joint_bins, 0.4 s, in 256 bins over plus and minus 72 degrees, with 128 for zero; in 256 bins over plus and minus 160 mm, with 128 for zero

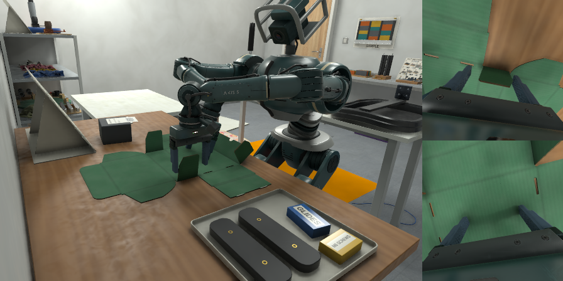R joints 95 14 -101 101 -108 79 -89, 463 8 17, 35 0 -94, -1 -100 0, 110. L joints 100 23 -107 66 105 -83 130, 575 149 47, -1 -1 -100, 100 0 -1, 90. Torso joints 247. Base. Camera 965 807 399, -54 -77 -34, -82 56 3

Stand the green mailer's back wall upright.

128 128 128 128 128 128 128 255 133 132 126 139 130 128 133 208 127 128 128 128
